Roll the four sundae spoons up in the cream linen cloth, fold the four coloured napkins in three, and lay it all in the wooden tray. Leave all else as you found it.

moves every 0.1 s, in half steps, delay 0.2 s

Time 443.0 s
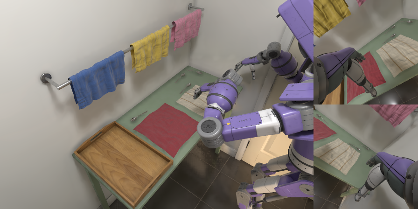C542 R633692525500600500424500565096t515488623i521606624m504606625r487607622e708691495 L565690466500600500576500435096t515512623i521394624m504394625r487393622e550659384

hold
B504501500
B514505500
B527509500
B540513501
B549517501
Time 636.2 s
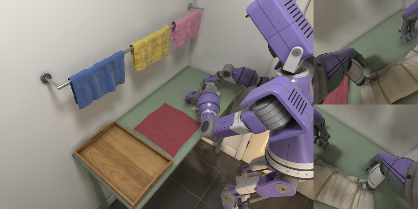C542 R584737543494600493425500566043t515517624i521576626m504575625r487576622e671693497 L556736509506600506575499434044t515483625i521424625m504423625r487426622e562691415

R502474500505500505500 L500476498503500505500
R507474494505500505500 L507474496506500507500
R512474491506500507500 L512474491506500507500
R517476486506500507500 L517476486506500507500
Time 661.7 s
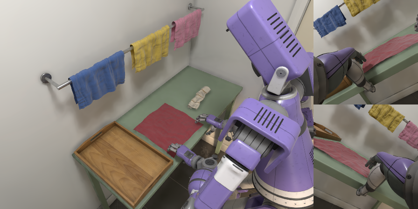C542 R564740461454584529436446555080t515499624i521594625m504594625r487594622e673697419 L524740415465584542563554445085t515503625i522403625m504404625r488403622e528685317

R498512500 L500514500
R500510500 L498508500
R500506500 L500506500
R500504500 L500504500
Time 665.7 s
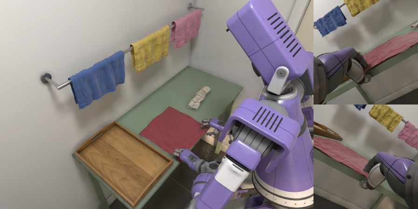C542 R568742457453583529436445555033t515523624i521569626m504574625r487568622e677695419 L528742412465584542563554445025t516471623i521434624m504429625r488427622e529685316

R503502497505500505500t500506499i500495499m500496499 L505502495505500505500t500499500i500502499m500501499r500506500
R503502497505502505500t500503500i500498500r501500500 L505504495505500505500t501500500i500501499m500502499r500504500
Ri500499500m500495500 L502502498t500499500i500501500
R500502500 Lt500495499i500504499m500503499r500505500
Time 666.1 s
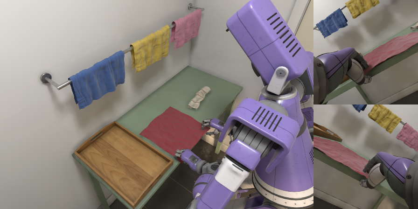C542 R568742457451582531438443553027t515527624i521566626m504572625r487565621e677694416 L529742411463582544562557446027t515475624i521435625m504431625r488434622e530685315

Rm500496500 Lt501492498i500506499m500504499
Rt500502499i500497499m499500500r500497500 Lt501494499i500504499r500501500
Rt500507498i500494498m500499499r499495500 Lr500502499
R500500500t501511497i500492498m500497499 L500500500500500500500t500499500i500502500
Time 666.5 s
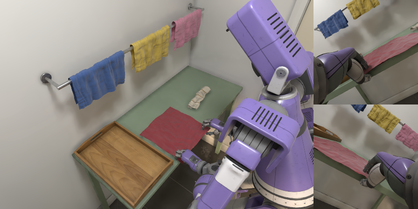C542 R568742457451581531439442554024t515528624i521566626m504569625r488566622e677694415 L529742411462581545562558446018t516469623i521438625m504434624r488437622e531685315

Rt501510497i499493498 Li500503500m500502500
Rt500505499i500496499m500499500 Lt500498500
Rt500500501i500498500m500501500 Lt500497499i499504499m500503500
Rm500501500 Lt500495499i499505499
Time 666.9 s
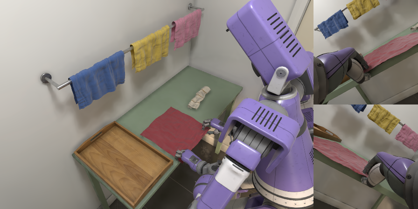C542 R568742457451581532438442554012t516536622i521561624m504566624r487563622e677694415 L529742411462581545561558447016t516468623i521439625m504435624r488438621e531686315

Rt499494502i500501501m500502501r501497499 Li500505499m500503500
Rt499495501m500501501 Lt500500501i500503500
Rm500500501r500497500
Rt500499500m500499500 Lt500501501
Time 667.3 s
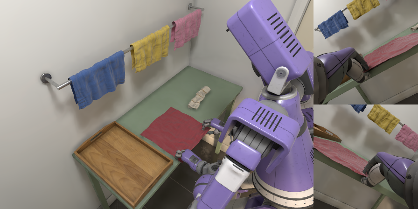C542 R568741457451581532439442554017t515533624i521561625m504568625r487562622e677694415 L529741411462581545561558447011t516465622i521441625m504437625r488439621e531685315

Ri500499500 Lm500503499
R500502500t500504499i500497499m500499499r500498499 L500502500t500497499i500504499m500504499
R502500500t501508498i500495498m500497499r500497499 L502500498
R503498497t501512497i500493498m500496499 L503498497i500504499
Rt501510497 L502498498
R500498500t500503499i500498500m500499500 L500498498t500498500i500503499
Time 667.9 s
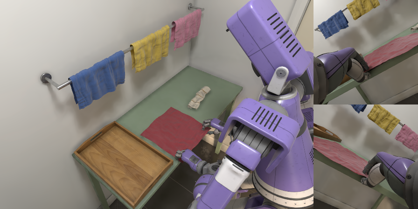C542 R568741457451581532438442553014t515534623i521560625m504566625r487561622e677694415 L530741411462581545562558447009t516465623i521443625m504439625r488439621e531685315

R500498500t500499500 L500498500t500497499i500503499m500501500
Rt500499501 Lt500496499i500503499m500502500
R500498500 L500498500t500495499i500503499m500502500
R500496500 L502496500t500499500i500501500m500501500
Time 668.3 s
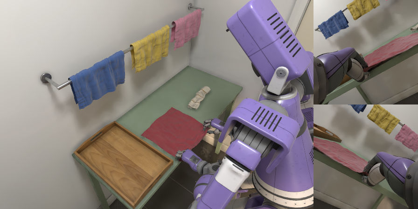C542 R569741456451581531438442554006t516539622i521556624m504564624r487559621e678694414 L530741410462581545562558446004t516462623i521446624m504441624r488439621e531685315

R500494500t500501500i500499500m500499500 L502496500
R500492500 L500494500i500502500m500501500
R500490500 L500490500t500498499
R500490500t500502499i500499500 L500488500t500497499i499503499
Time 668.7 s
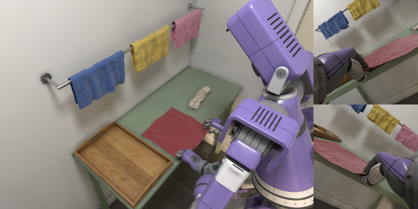C542 R569740456451581531438442554006t516538623i521556624m504564624r487559621e678693415 L530740410462581545562558446002t516461622i521446624m504443624r488439621e531685314

Rt500503499i500498500m500499500 Lt500495499i499503499m500501500
Rt500504499 Lt500495499i500504499m500502500
R500500500t500504499i499498499m500498500r500499500 L500500500t501493498i500505498r500501500
Rt500505499i499496499 Lt501492497i500506497m500502499
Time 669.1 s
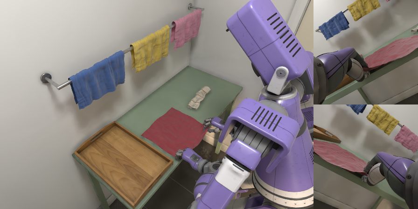C542 R569738456451581531438442554003t516540622i521554624m504563624r487559621e679693415 L530738410462581545562558446000t516460622i520447624m504444624r488439621e530684314

Rt500506498m500498500 Li499507497m500502499
Rt501507497i500494498m500498499r501499500 Li499507498r500501500
Rt501508497m500498499
Ri500494498r500499500
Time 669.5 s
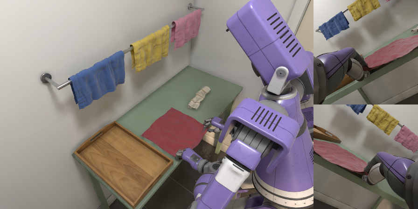C542 R569738456451581531438442554000t515542622i521554625m504560624r487558621e679693415 L530738410462581545562558446000t516459622i521447625m504447623r488440621e530684314

Rm500499500 Lt501492497r500501500
Rr500499500
hold
R500498500r500499500 L500498500r500501500
R498492500 L498492502
R497482503i499493497r500499500 L495482505m500501500
R491468506500500502500 L490470510500500502500r500501500
R488458509r500499500 L486460513
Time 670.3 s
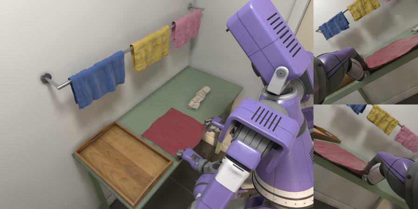C542 R569737456451581531438442554000t515543622i521555625m504558624r488556621e679693416 L530737410462581545562558446000t515459622i521447625m504447623r488442621e530684314

R486456511502498502500 L485456516502498502500i500507497
R485456514503498503500r500499500 L483456516r500501500
R483456514 L481458516502500502500
R481456516r500499500 L479458517
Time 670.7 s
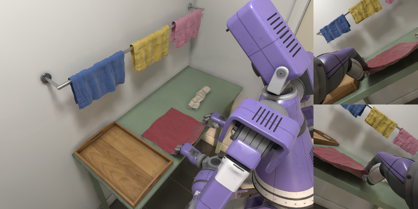C542 R566729458450581532439441553000t515543622i521555625m504558624r488555621e679693421 L527729413461581545561559447000t515459622i521448625m504447624r488442621e528683314

R479458517502500502500e486508540 L479458517501500504500r500501500e479488509
R478458519r500499500 L479458517501500504500
R478462519500500502500 L478460519
R480468519500500502500r500499500 L479466517502500502500r500501500
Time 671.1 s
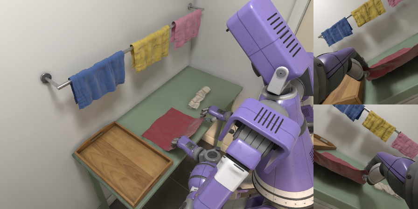C542 R562720462449579533440440552000t515543622i521555625m504558624r488554621e677695428 L523720417460579546560560448000t515459622i521448625m504447624r488443621e525680315

R485476514 L486476511
R492486508r500499500 L492486508
R497494503 Lr500501500
hold
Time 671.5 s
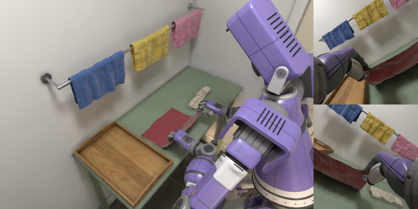C542 R558713466448579533440439552000t515543622i521555625m504558624r488553621e673696435 L519713420459579547560562449000t515459622i521448625m504447624r488444621e522679317

hold
Lr500501500
L500500500
R498498502 L498498500
R495496503502500502500 L497496503r500501500
R492490508 L492490508
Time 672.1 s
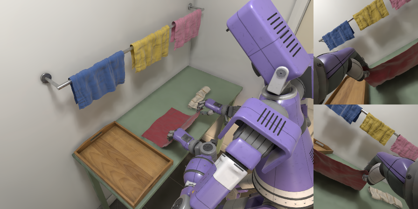C542 R558712466448579533440439552000t515543622i521555625m504558624r488552621e673697435 L518712421459578547560562449000t515459622i521448625m504447624r488446621e522679317

R488486511 L486484511502500502500
R483480516500500502500 L481480516503500503500r500501500
R478474519503500503500 L478474519
R473466524503500503500 L472466522503500503500
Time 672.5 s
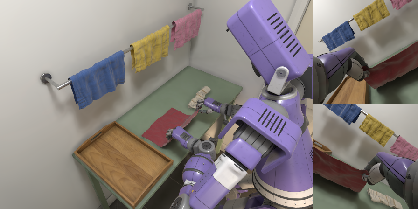C542 R556710468447578534441438551000t515543622i521555625m504558624r488552621e671697437 L517710422459578547559562449000t515459622i521448625m504447624r488447621e521678318

R469460527503500503500 L469460525503500503500r500501500
R469456527503500503500e462506541 L467458526503500505500e476488520
R471456525503500505500e463504539 L471456525503500505500
R471454525505500505500 L470454523505500503500r500501500
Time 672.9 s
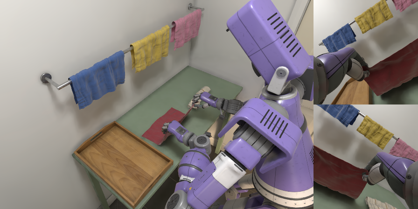C542 R550703473445576535442435550000t515543622i521555625m504558624r488552621e664699443 L511703427457576549558565450000t515459622i521448625m504447624r488448621e518677321

R473452524505500505500 L471450525505500503500
R475450524503500503500 L472450522503500505500
R474448522503500503500 L474450522503500505500r500501500
R474446522503500505500 L476446522505500505500
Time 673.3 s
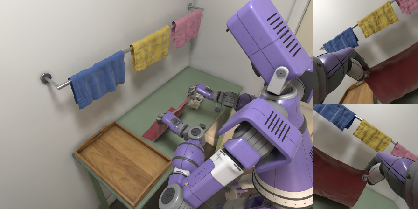C542 R544693478443573538445432548000t515543622i521555625m504558624r488552621e656700451 L504693433455573551556568452000t515459622i521448625m504447624r488449621e513675325

R474442522503500505500 L474440522e478480521
R476436522505500505500 L476436522503500503500r500501500e476476522
R478436519505500505500 L478438519503500505500e478478521
R483446516503500503500 L483446514505500505500
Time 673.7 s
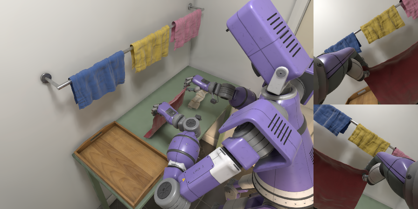C542 R538681483441570539447429546000t515543622i521555625m504558624r488552621e647699458 L499681438452570553554571454000t515459622i521448625m504447624r488450621e509672329

R488454511503500503500 L488454511505500505500
R493462508503502503500 L495464507r500501500
R502472508502504502500 L506472507500496502500
R507476515502504500500e494488520 L517476511500494500500
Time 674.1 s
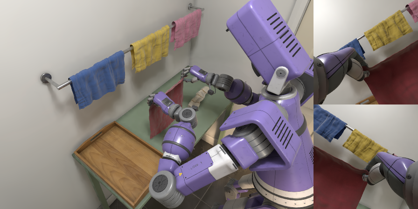C542 R534668487439567541449426544000t515543622i521555625m504558624r488552621e638697464 L495668441450567555551574456000t515459622i521448625m504447624r488450621e506668333

R513480524502504498500 L524478515
R519482533502506498500 L533480521500496500500r500501500
R523482538503506497500 L542484526500494500500
R528484545 L552484530502494500500e507520578
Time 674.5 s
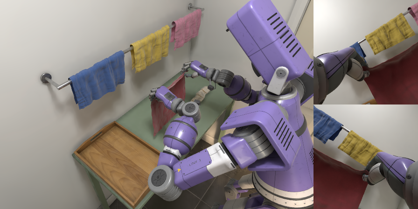C542 R535663490440567544450426545000t515543622i521555625m504558624r488552621e636695468 L497663443448567554552574458000t515459622i521448625m504447624r488451621e505669340

R533486550502506500500 L559486534
R538488553502506500500 L567488536500496500500
R538490553502506498500 L571490536500494500500
R539492549 L569492534e532514591
